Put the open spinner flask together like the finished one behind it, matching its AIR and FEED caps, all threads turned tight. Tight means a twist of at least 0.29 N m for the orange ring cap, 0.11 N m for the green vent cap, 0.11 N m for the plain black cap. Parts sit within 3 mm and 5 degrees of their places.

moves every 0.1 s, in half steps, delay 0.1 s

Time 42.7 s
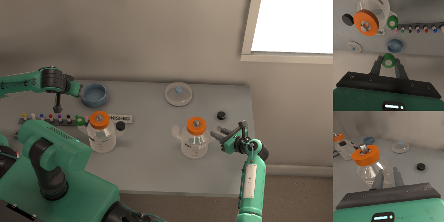C550 R550879541435534568572500569027e566874413 L418844557523585548404511526035e322835546

L596460436475460463500e593446538
L603468442473460464500e597454532
L609476450471462465500e605466526
L612484460470460470500e612484522
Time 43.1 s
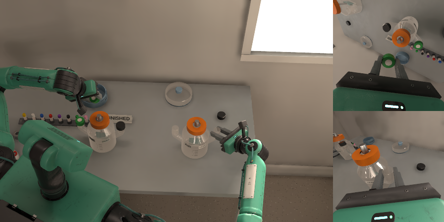C550 R550879541435534568572500569027e566874413 L439836543533585541408538493035e342823554

L613494466466460477500e620502516
L613504475464458487500e627506508
L611512480462456495500e625508500
L608520488462454504500e625506491
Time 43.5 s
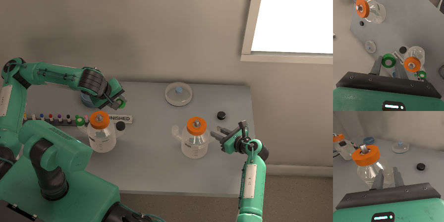C550 R550879541435534568572500569027e566874413 L464834536535588530423546456035e367821558

L603528495463454512500e611488485
L598538504466456517500e606480478
L593544512470458521500e606488471
L589556516475464521500
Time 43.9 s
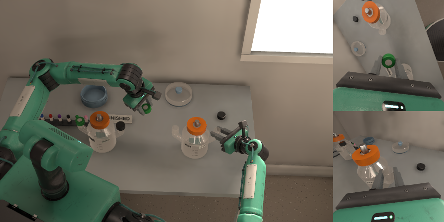C550 R551879541435534568572500569027e566874413 L487840534520597514441523423035e393819555

L582566521481470521500
L570576523488478517500
L552580519492486511500
L530566514496492504500
